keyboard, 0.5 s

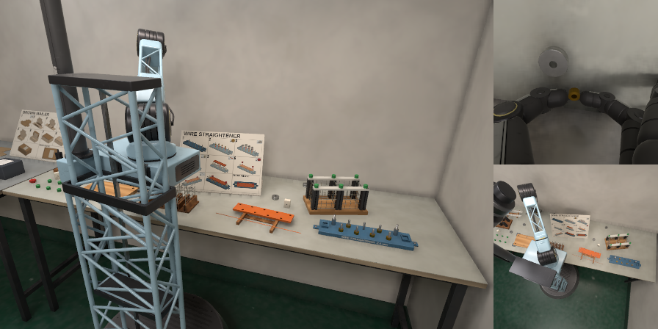R -537 644 1672, 2 98 18, -99 -1 15, 16, tips 0 -23 159, 30 120 161, 0 16 160, -30 125 157. Base. Camera 653, 1 36 93, 100 -2 0

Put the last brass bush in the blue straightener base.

> x16 thumb 0 3 -2 index 0 -1 1 middle 0 -5 -2 ring 0 -3 3
